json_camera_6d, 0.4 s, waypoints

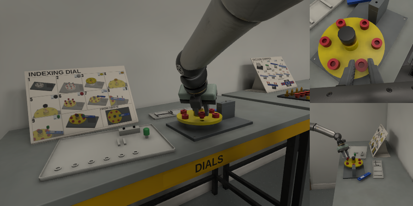R 167 31 614, 33 62 71, 89 4 -44, 25. Camera 260, -6 -97 -22
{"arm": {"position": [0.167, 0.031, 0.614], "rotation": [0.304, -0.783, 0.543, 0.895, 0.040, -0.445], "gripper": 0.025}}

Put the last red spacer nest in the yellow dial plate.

{"arm": {"position": [0.168, 0.039, 0.616], "rotation": [0.304, -0.785, 0.540, 0.893, 0.037, -0.449], "gripper": 0.000}}
